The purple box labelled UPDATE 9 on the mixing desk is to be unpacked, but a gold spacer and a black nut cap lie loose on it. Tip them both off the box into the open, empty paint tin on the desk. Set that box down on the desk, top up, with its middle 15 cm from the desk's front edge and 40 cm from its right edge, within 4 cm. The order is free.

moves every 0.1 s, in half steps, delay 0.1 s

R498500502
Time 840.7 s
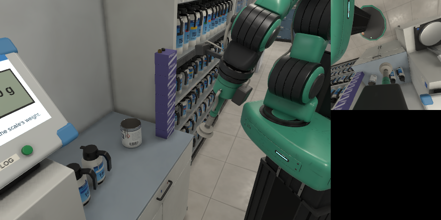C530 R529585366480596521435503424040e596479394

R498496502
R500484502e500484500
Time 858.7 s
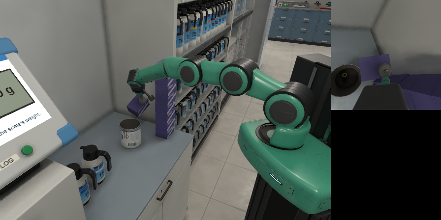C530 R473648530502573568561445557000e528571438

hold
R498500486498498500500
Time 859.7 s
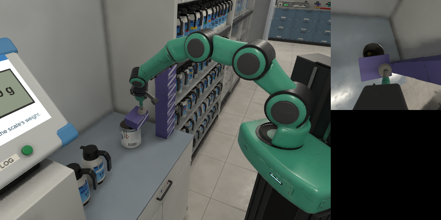C530 R474648496496588548556463574000e531546428

R501528401475490504500
R500544409475492502500
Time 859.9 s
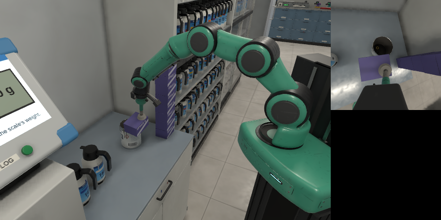C530 R475650485493592539554471579000e533541425

R501562419477492503500
R498580435483492503500
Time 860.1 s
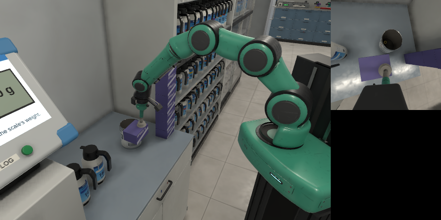C530 R476656475491595530552479583000e533540423

R498590451489494504500
R497600465
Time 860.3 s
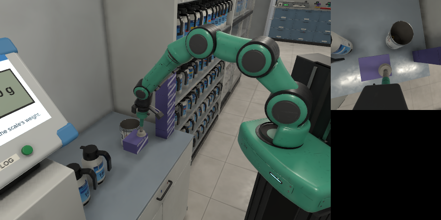C530 R476665469490597524550484585000e531542423

R497598479500498502500
R497584491
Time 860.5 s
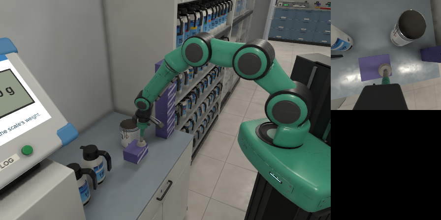C530 R476676465489597522549486586000e529549424

R498572498
R498550502
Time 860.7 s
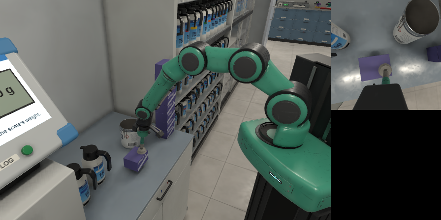C530 R476685464489597522549486586000e527556424

R498534502
R495520503
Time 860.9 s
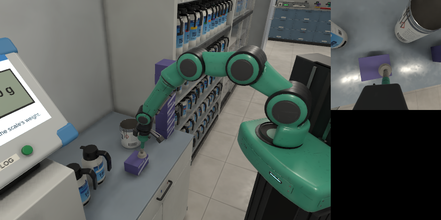C530 R476690464489597522549486586000e525561425

R498516502
R498510502
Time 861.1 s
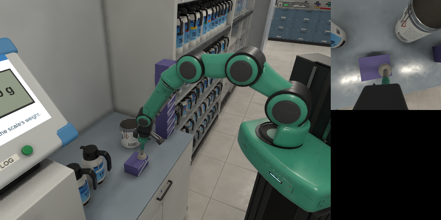C530 R476692464488597522549486586000e525563425

hold
hold
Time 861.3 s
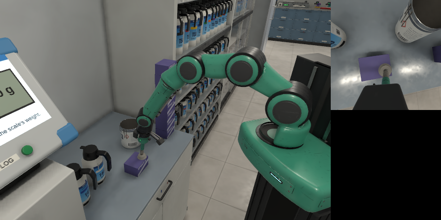C530 R476692464488597522549486586000e525563425

R498510502498500500530
hold
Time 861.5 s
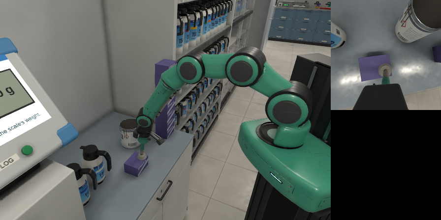C530 R476692464488597522549486586000e525563425

hold
R500508500500500498500
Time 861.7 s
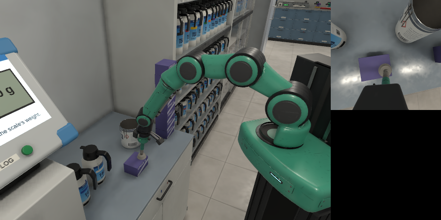C530 R475692464488597522549487586040e525563425

R502498498
R502492498
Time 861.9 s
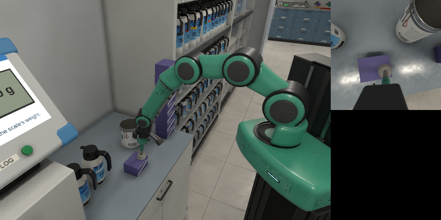C530 R475693465489597522549486586040e525563425

R504484499498500502500
R502470500493498507500
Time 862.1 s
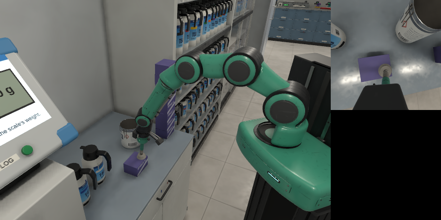C530 R475692464489597521549487586040e525563425

R500452502488498510500
R502434500488498510500
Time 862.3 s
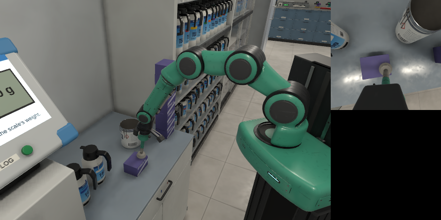C530 R475688465486597518549491587040e526560426

R502420498493498509500
R502414498497500506500
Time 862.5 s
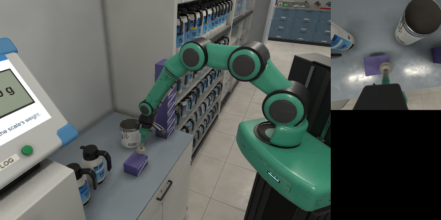C530 R475680465482597514548496588040e529553427

R500426498499500504500
R500448498
